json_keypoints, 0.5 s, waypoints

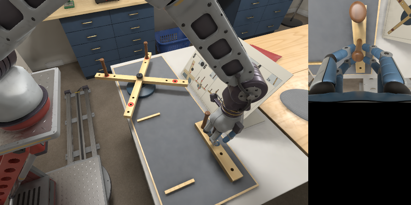R 738 -271 83, 0 0 -100, 100 1 0, 13, tips 19 -16 146, 18 13 147, -18 16 146, -18 -14 146. Base. Camera 448 -479 608, 20 63 -75, 94 -35 -4
{"arm": {"points": [738.5, -270.9, 203.5, 721.8, -270.7, 83.5, 754.9, -270.4, 83.4], "thumb": [18.8, -15.9, 146.4], "index": [18.4, 13.3, 146.9], "middle": [-18.4, 15.8, 146.4], "ring": [-18.4, -14.1, 146.5]}, "base": [0.0, 0.0, 0.000]}

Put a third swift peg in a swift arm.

{"arm": {"points": [733.2, -265.3, 243.7, 723.0, -265.0, 123.7, 743.0, -264.8, 123.7], "thumb": [18.8, -5.6, 143.7], "index": [18.4, 0.2, 142.1], "middle": [-18.4, 2.4, 142.4], "ring": [-18.4, -0.1, 141.6]}, "base": [0.0, 0.1, 0.000]}
